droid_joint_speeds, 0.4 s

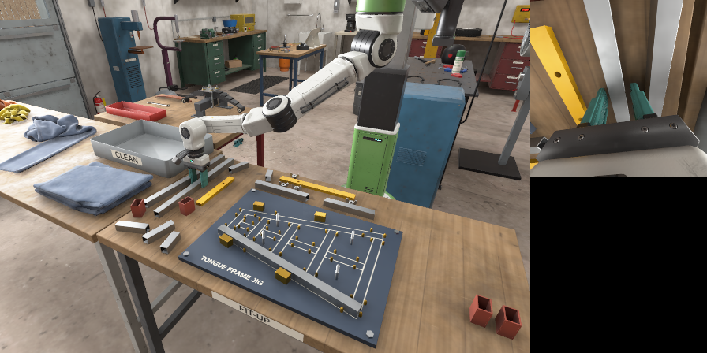R joints 36 59 85 57 119 77 -95, 633 -546 20, 0 0 -100, 0 -100 0, 42. Torso joints 540. Base. Camera 1439 200 658, -76 -42 -50, -48 88 -1

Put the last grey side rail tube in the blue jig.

[0.00, 0.00, 0.00, 0.00, 0.00, 0.00, 0.00, 1.00, 0.000, 0.000, 0.000, 0.000]
